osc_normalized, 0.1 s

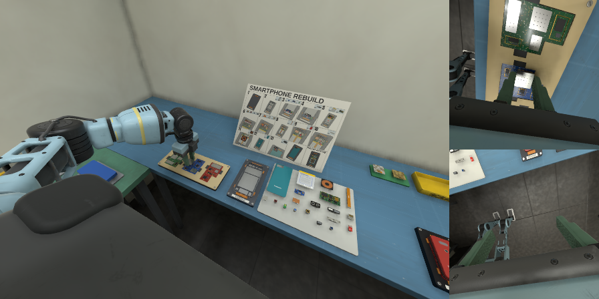R 335 -384 1141, 0 0 -100, 0 -100 0, 110. L 514 412 855, 0 0 -100, 100 3 0, 29. Base. Head 29 43. Camera 155 40 1379, 64 35 -68, 48 -88 0

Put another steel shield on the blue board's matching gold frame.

[0.000, 0.000, 0.000, 0.000, 0.000, 0.000, -1.00, -0.001, -0.003, -0.010, 0.000, 0.000, 0.000, 0.54, 0.000, 0.000, 0.000, 0.000, 0.000]
